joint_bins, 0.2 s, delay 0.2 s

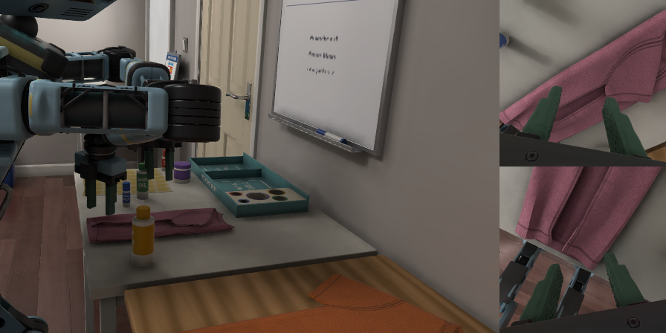R joints 119 18 -103 137 80 -77 80, 267 -34 862, -1 8 -100, 64 -76 -6, 47. L joints 124 32 -101 117 -88 71 -51, 422 71 896, 0 -16 -99, 70 -70 11, 46. Torso joints 392. Base. Camera 188 -1066 1248, 38 89 -26, 93 -37 7

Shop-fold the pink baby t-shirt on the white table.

130 129 126 129 123 129 107 101 126 132 128 142 118 123 158 101 128 128 128 128
